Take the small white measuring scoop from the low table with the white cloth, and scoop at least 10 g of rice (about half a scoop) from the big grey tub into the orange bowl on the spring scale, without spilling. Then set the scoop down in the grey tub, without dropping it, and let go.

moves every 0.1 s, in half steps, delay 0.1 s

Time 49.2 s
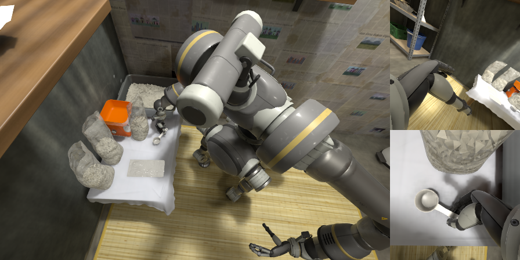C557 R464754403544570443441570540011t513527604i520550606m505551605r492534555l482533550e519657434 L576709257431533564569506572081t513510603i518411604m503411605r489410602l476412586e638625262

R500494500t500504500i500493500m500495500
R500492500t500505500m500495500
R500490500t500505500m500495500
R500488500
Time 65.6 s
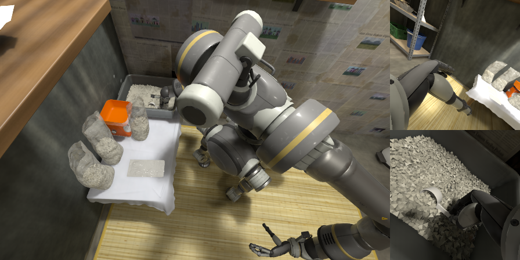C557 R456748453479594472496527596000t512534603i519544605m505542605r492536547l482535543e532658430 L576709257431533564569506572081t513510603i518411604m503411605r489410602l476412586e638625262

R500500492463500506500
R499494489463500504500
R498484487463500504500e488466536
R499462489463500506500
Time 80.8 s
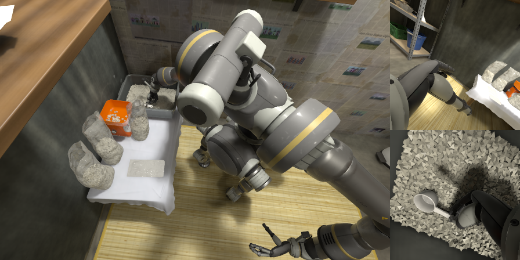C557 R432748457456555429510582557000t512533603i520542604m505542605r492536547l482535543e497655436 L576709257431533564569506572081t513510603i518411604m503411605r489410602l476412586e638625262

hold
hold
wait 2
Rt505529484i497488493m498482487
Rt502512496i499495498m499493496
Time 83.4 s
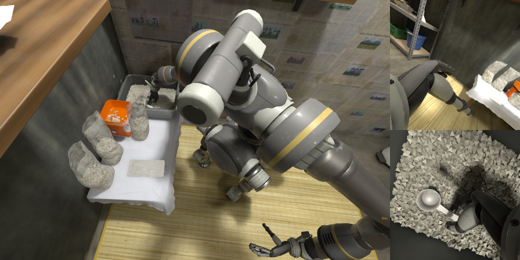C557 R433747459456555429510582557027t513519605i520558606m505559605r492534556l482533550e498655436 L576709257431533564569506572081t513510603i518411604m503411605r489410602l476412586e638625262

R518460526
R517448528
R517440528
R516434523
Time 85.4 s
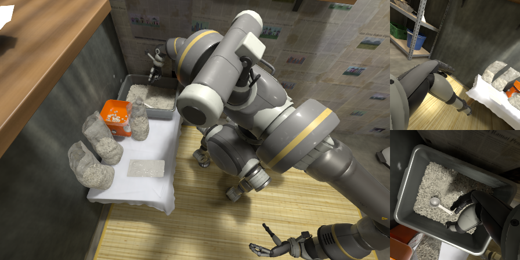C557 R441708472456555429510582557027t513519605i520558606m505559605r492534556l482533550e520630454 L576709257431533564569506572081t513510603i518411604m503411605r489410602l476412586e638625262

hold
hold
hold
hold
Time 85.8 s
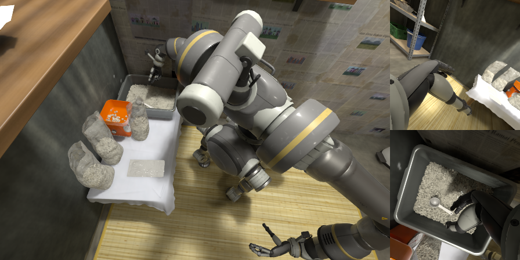C557 R441708472456555429510582557027t513519605i520558606m505559605r492534556l482533550e520630454 L576709257431533564569506572081t513510603i518411604m503411605r489410602l476412586e638625262

hold
hold
hold
hold
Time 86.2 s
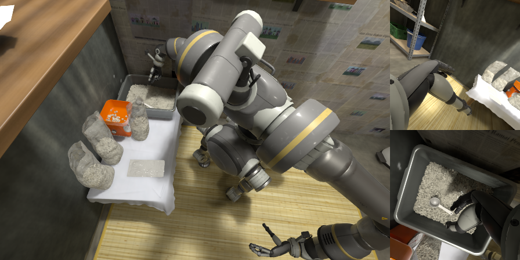C557 R441708472456555429510582557027t513519605i520558606m505559605r492534556l482533550e520630454 L576709257431533564569506572081t513510603i518411604m503411605r489410602l476412586e638625262

done
